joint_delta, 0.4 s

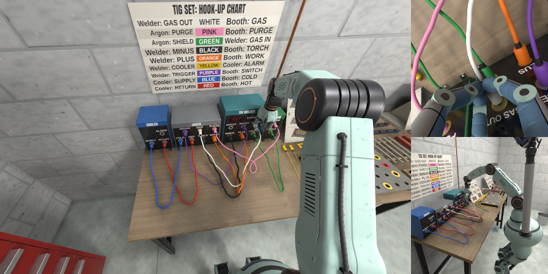R joints 17 37 73 4 57 -46, 590 -175 141, 10 -1 -100, 88 46 8, 0, tips 0 -3 147, 12 6 147, -7 5 150. Torso joints 283. Base. Head -8 46. Camera 52 199 685, 69 -10 -72, -14 -99 0

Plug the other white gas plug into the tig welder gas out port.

R500501501499503500499t500506496i490496495m515491490 B500500500
